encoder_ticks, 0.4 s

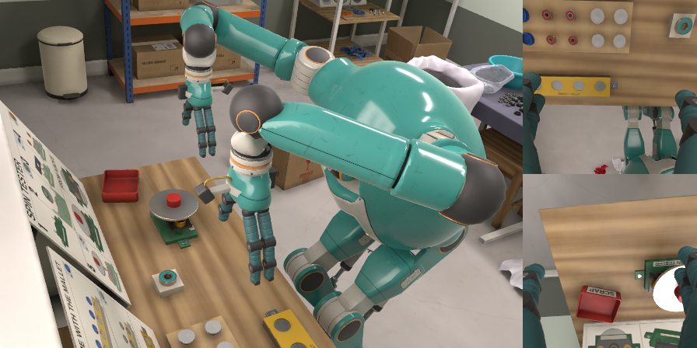R joints 118 81 -61 123 108 -98 -18, 431 -205 155, 0 0 -100, 0 100 0, 126, tips 0 -75 146, 12 74 147, -12 74 147. L joints 149 80 -95 93 -65 98 -46, 532 262 239, 0 0 -100, 0 -100 0, 126, tips 0 75 145, 12 -74 147, -12 -74 147. Torso joints 292. Base. Camera 832 807 797, -42 -71 -56, -89 44 10
3390,2973,1355,3450,3274,929,1841,126,0,-75,146,12,74,147,-12,74,147,3748,2953,962,3108,1307,3163,1527,126,0,75,145,12,-74,147,-12,-74,147,292,0,0,2048

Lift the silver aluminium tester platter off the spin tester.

3392,2974,1356,3454,3275,929,1844,126,0,-75,146,12,74,147,-12,74,147,3749,2956,962,3112,1307,3163,1528,126,0,75,145,12,-74,147,-12,-74,147,292,41,-12,2061
